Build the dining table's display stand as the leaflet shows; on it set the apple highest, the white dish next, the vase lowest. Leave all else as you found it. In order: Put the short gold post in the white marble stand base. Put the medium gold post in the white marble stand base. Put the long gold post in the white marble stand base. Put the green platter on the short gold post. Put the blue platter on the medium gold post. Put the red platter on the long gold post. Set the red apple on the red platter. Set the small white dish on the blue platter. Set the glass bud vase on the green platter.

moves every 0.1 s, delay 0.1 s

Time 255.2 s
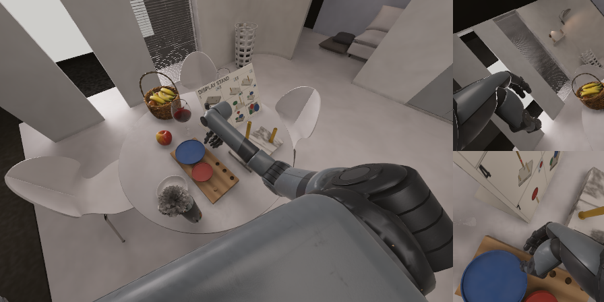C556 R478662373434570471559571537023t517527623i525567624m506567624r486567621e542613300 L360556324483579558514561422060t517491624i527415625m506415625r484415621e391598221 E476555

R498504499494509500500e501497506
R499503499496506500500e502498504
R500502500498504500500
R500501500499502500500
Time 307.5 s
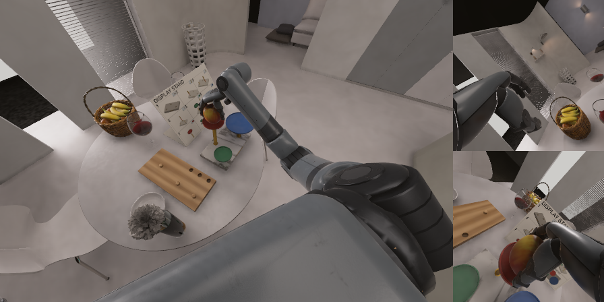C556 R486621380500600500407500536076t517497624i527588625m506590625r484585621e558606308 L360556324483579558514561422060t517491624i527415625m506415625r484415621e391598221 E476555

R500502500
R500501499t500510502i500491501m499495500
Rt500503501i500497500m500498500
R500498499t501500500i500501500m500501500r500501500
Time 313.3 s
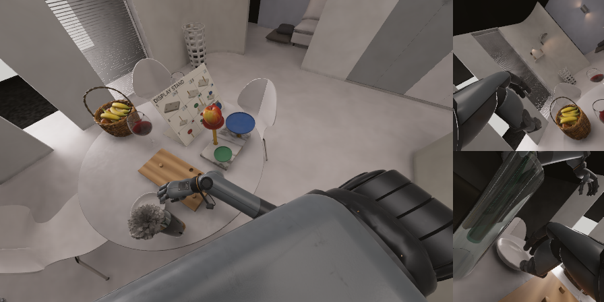C556 R440663296442581491420441488021t517528623i525566625m506566624r486567621e560624262 L360555324483579558514561422060t517491624i527415625m506415625r484415621e391598221 E476555

R488521498e493500514
R489519498e493500514
R490515498e495499515
R491513498e494499511
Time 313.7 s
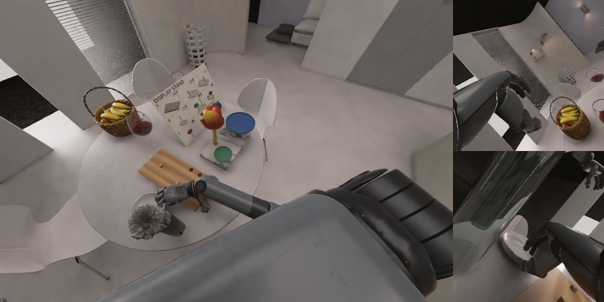C556 R435671295442581490420441488021t517528623i525566625m506566624r486567621e558624268 L360555324483579558514561422060t517491624i527415625m506415625r484415621e391598221 E476555

R492511499t500502500i500497500m500498500r500497500e493500506
R494508499t500504500i500495500m500495500r500495500e495500506
R496505499r500495500e498499507
R498505499t500502501i500495500m500495500r500495500e498499505
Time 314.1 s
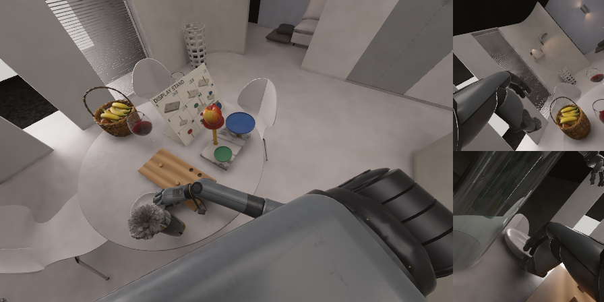C556 R432675295442581491420441488014t517532623i525563625m506563625r486563621e555624271 L360555324483579558514561422060t517491624i527415625m506415625r484415621e391598221 E476555

R498504500t500501501i500495500m500495500r500495500
Rt499495501i500495500m500495500r500499500
Ri499494500m500495500
R499502500i499494500m500495500
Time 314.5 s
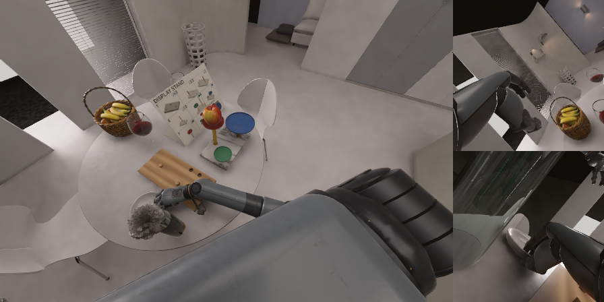C556 R431676295442581491420441487005t518536623i524557625m506557625r486561622e555624272 L360555324483579558514561422060t517491624i527415625m506415625r484415621e391598221 E476555

R500500500499500502500m500495500
R500496500499500505500t500503499i500497498m500499499r500498499
R501491500499500507500t502516495i499492496m500498498r500497499
R502486500499500509500t503528489i499488493m500495496r500496499
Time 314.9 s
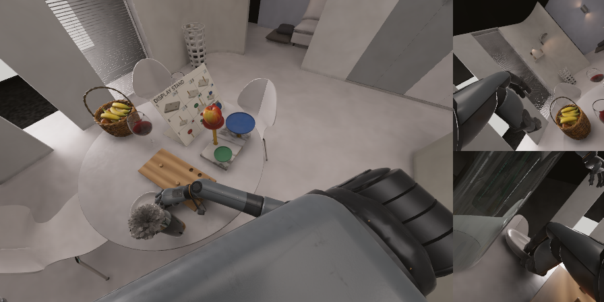C556 R431675295438578490423437488002t517534623i524552624m506553624r486560621e556624271 L360556324483579558514561422060t517491624i527415625m506415625r484415621e391598221 E476555

R502482499499500510500t503527488i499486493m500494496r500496499
R502479498499500512500i499484492m500492496r500495498
R502478498500500515500t503524489i498481491r500495498e503501491
R503480498501500514500t503523490e504500497
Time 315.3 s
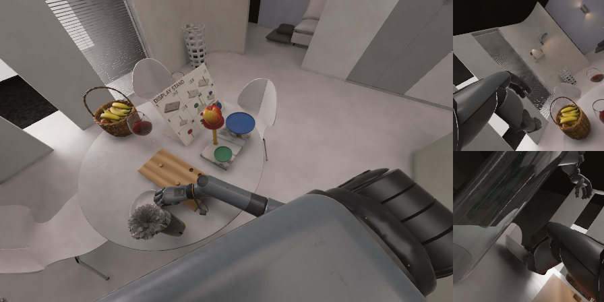C556 R432666294426567489434426489000t518539622i524555624m506553623r486559621e557624268 L360555324483579558514561422060t517491624i527415625m506415625r484415621e391598221 E476555

R502484499501500511500e504499501
R501490499500499506500e502499503
R501496499500499503500e501499504
R500499499e501500503
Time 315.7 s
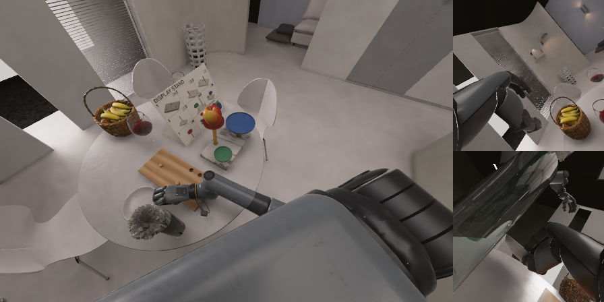C556 R432661294418557490444418488000t518538622i524554625m506553624r486559621e559624269 L360555324483579558514561422060t517491624i527415625m506415625r484415621e391598221 E476555

hold
hold
hold
R503495502
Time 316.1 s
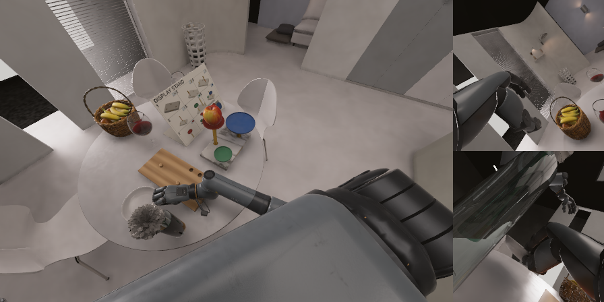C556 R432661294418557490445418487000t518539622i524554624m506553624r486558621e559624269 L360555324483579558514561422060t517491624i527415625m506415625r484415621e391598221 E476555

R506488504500501501500
R513479509500502501500
R519472514500504500500
R526468520500506500500
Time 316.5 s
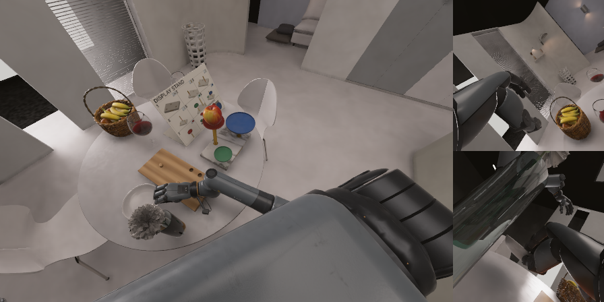C556 R436654297418557492444418489000t518538622i524554624m506553624r486558621e567622270 L360555324483579558514561422060t517491624i527415625m506415625r484415621e391598221 E476555

R530466523500506501500e533488504
R532466525500506501500e533486505
R533467527500507501500e532486503
R534469527500507501500
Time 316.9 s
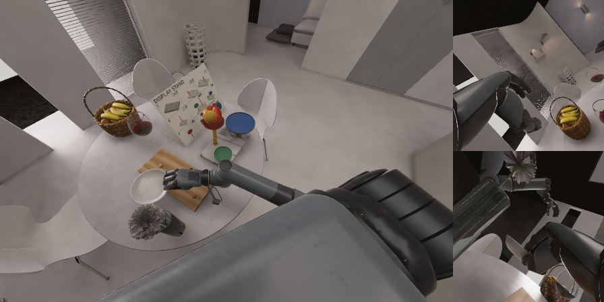C556 R449640307418557500443418494000t518538622i524554624m506553624r486558621e581616272 L360556324483579558514561422060t517491624i527415625m506415625r484415621e391598221 E476555

R534469527500506501500
R534470528500506501500
R534471528500506501500
R534472528500506501500
